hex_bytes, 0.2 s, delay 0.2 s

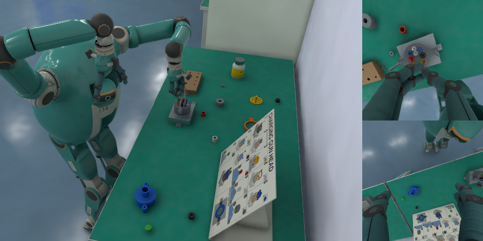R -225 672 963, 0 100 0, 46 0 89, 126, tips 0 -75 146, 12 74 147, -12 74 147. L 9 923 1306, 8 100 3, -56 8 -82, 0, tips 0 7 146, 12 -7 147, -12 -3 146. Base. Camera 1067, 2 64 77, 100 -3 0

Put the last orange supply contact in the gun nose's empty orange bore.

8008008008008008000008008008008008008008008008008008008008018147FEFFF800800800800800800800800800800800800
